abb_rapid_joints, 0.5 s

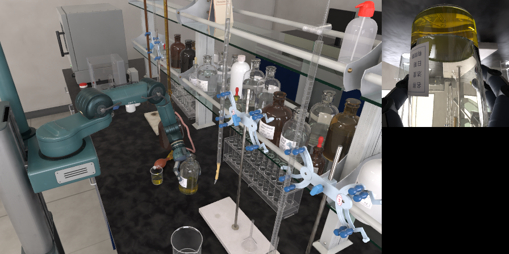R joints -23 6 86 78 -63 56 67, 509 -22 120, 1 -77 -64, 100 7 -7, 74, tips 0 -45 122, 10 45 123, -10 43 123. Torso joints 925. Camera 104 -886 917, 38 78 -50, 90 -44 -1
MoveAbsJ [-22.9,6.0,86.0,78.4,-62.8,56.2,66.8], vmax, fine, tool0;
g_MoveTo 74.4;
Set_thumb [0.0,-44.8,122.2];
Set_index [9.7,45.3,123.2];
Set_middle [-9.7,42.7,123.2];
Set_torso [925.3];

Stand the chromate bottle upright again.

MoveAbsJ [-21.5,5.6,98.5,62.0,-61.9,58.4,67.8], vmax, fine, tool0;
g_MoveTo 59.7;
Set_thumb [0.0,-2.8,111.7];
Set_index [9.7,9.4,118.2];
Set_middle [-9.7,7.8,117.2];
